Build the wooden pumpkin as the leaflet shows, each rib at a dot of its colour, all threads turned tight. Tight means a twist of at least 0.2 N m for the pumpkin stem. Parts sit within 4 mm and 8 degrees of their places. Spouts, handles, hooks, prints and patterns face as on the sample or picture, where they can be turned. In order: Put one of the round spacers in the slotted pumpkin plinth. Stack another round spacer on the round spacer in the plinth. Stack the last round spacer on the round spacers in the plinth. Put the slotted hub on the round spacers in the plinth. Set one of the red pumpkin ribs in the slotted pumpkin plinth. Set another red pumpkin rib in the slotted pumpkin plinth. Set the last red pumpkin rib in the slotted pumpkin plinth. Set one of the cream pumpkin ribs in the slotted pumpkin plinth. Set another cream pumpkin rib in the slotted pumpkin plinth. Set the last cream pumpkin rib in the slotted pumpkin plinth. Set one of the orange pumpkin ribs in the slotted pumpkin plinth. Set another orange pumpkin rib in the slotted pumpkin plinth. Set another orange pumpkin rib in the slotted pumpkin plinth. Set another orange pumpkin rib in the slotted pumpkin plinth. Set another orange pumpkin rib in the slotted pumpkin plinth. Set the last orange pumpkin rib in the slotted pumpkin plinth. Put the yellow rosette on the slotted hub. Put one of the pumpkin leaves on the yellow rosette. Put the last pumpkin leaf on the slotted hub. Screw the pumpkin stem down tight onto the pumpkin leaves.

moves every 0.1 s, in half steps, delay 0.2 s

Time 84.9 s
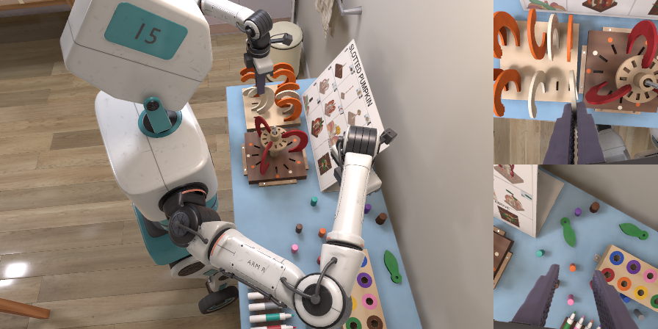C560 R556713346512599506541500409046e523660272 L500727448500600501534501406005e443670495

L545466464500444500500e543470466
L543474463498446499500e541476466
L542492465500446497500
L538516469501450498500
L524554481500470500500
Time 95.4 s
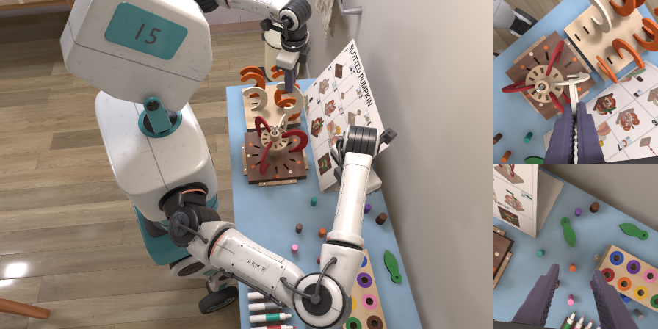C560 R556713346512599506541500409046e523660272 L522710431500600501548499588005e462654477

L493522401499550502500
L496544414500544500500
L498572449498526499500e524526481
L500596482498508499500
L500604497
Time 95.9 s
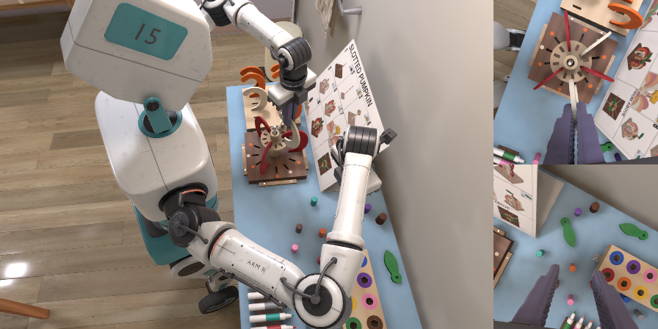C560 R556713346512599506541500409046e523660272 L520717404500600501582500557005e474656464

L500600500
L500578500
L500554500500500500500
L502526501
L500508503
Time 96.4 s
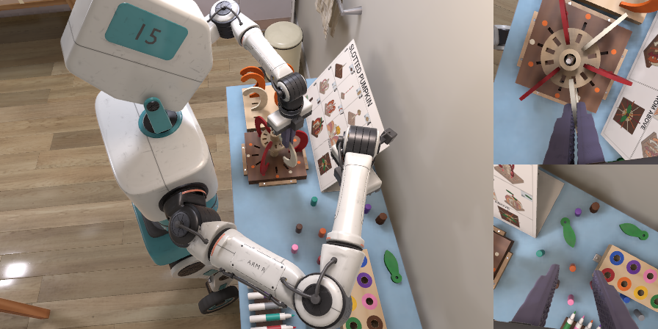C560 R556712346512599506541500409046e523660272 L520742403500600500583500556005e477667465

L499500502
hold
hold
L500504500
L499508502
L499510504
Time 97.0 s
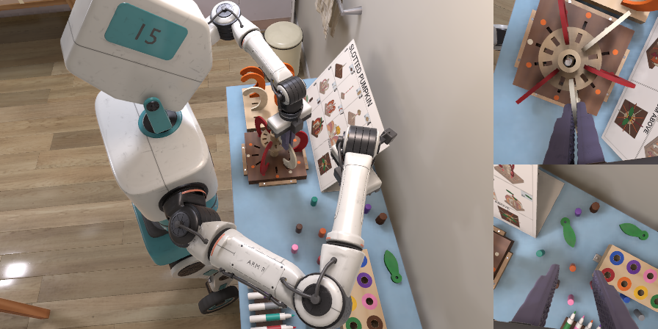C560 R556713346512599506541500409046e523660272 L520744403500600500583500556005e477669465

L499510504
L499512502
L500512500
L500510500
L500510500
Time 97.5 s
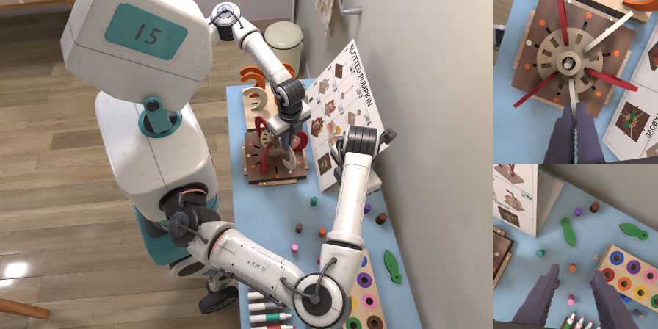C560 R556713346512599506541500409046e523660272 L519747404500600500583500556005e477670465

L500510500
L500510500
L500512500
hold
hold
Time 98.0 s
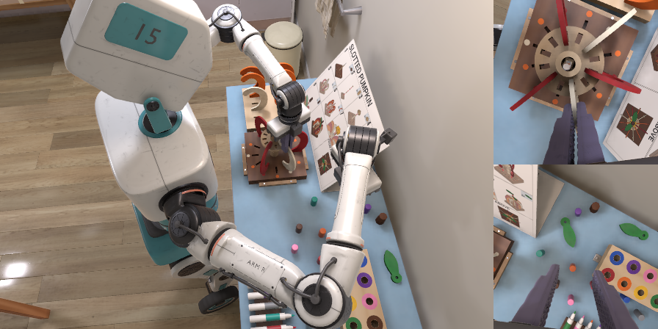C560 R556713346512599506541500409046e523660272 L519750404500600500583500556005e477672465

hold
hold
L500502500500500500514
hold
hold
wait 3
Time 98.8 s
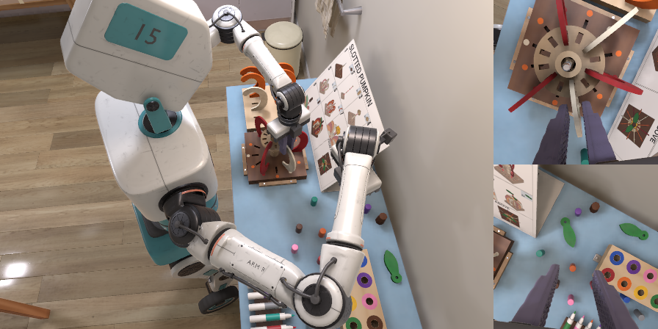C560 R556713346512599506541500409046e523660272 L519751404500600500583500556019e477673465

hold
L500480500
L500456500
L499432502
L497418510500496500500
L483440543499480502500
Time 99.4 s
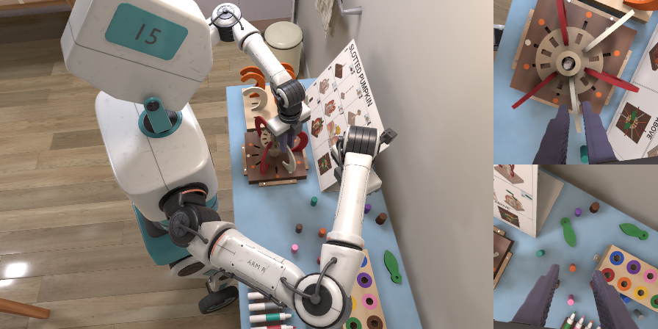C560 R556713346512599506541500409046e523660272 L519744404500600500583500556019e476668466

L469472576499464502500
L462492593500458500500e436486569
L461500595500456500500e429490568
L461504592500456500500e428502563
L461508592502456501500
